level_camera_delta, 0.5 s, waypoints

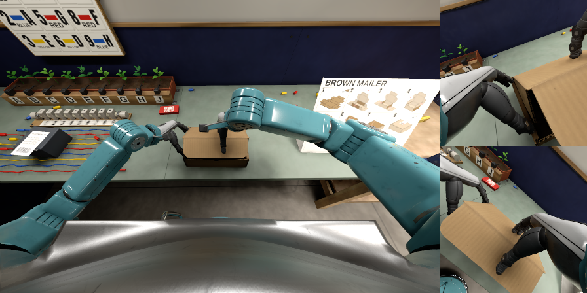R 7 415 297, -10 98 -15, -9 14 99, 83, tips 15 -2 124, 22 93 126, 4 99 126. L -143 482 339, 44 90 -1, 3 -2 -100, 96, tips 15 12 122, 21 -106 124, 4 -107 126. Base. Head 0 57. Camera 566, 0 84 54, 100 0 0

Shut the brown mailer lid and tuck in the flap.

R499517521509500500487t500500501i499497500m500498500 L499508500499499501492t499495501i497504501m500500500 B500500500
